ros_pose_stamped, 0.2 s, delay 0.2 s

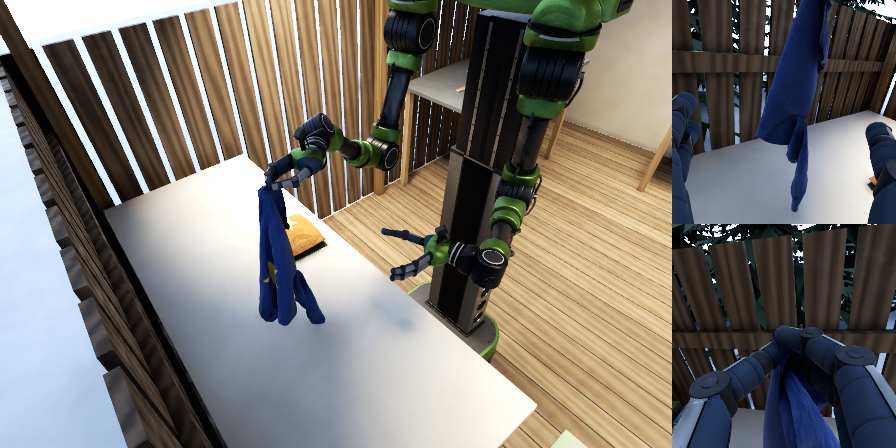R 693 -39 587, 98 18 -7, 18 -98 0, 0, tips 0 -4 146, 12 2 145, -12 6 148. L 500 160 394, 83 -56 5, -56 -83 1, 126, tips 0 75 145, 12 -74 147, -12 -74 147. Base. Camera 1019 673 1134, -43 -62 -66, -79 61 -5
right_pose: {position: {x: 0.6932, y: -0.0393, z: 0.5871}, orientation: {x: -0.728, y: -0.066, z: -0.680, w: 0.064}}
right_gripper: {position: 0.0000}
right_thumb: {thumb_x: 0.0000, thumb_y: -0.0040, thumb_z: 0.1455}
right_index: {index_x: 0.0115, index_y: 0.0017, index_z: 0.1452}
right_middle: {middle_x: -0.0115, middle_y: 0.0063, middle_z: 0.1480}
left_pose: {position: {x: 0.4996, y: 0.1602, z: 0.3939}, orientation: {x: 0.661, y: -0.201, z: 0.690, w: 0.216}}
left_gripper: {position: 0.1261}
left_thumb: {thumb_x: 0.0000, thumb_y: 0.0752, thumb_z: 0.1454}
left_index: {index_x: 0.0115, index_y: -0.0741, index_z: 0.1465}
left_middle: {middle_x: -0.0115, middle_y: -0.0741, middle_z: 0.1465}
base: {forward: 0.0000, left: 0.0000, turn_left: 0.000}

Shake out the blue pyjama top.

right_pose: {position: {x: 0.6935, y: -0.0375, z: 0.6006}, orientation: {x: -0.717, y: -0.067, z: -0.691, w: 0.062}}
right_thumb: {thumb_x: 0.0000, thumb_y: 0.0211, thumb_z: 0.1299}
right_index: {index_x: 0.0115, index_y: -0.0146, index_z: 0.1367}
right_middle: {middle_x: -0.0115, middle_y: -0.0163, middle_z: 0.1362}
left_pose: {position: {x: 0.4933, y: 0.1543, z: 0.3998}, orientation: {x: 0.645, y: -0.205, z: 0.700, w: 0.227}}
